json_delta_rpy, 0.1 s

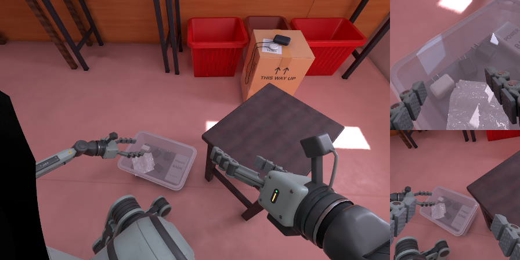R 459 1 611, 21 78 -59, 69 -54 -48, 99. L 361 448 180, 74 -15 -66, -9 -99 12, 80. Camera 288 -62 947, 37 43 -82, 74 -67 -1

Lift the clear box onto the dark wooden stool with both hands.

{"right": {"position": {"x": -1.3, "y": 6.3, "z": -11.6}, "rotation": {"roll": -1.4, "pitch": 1.8, "yaw": -3.2}, "grip": 0.82}, "left": {"position": {"x": -3.3, "y": 8.3, "z": -0.6}, "rotation": {"roll": -1.4, "pitch": 0.9, "yaw": 3.7}, "grip": 0.71}}
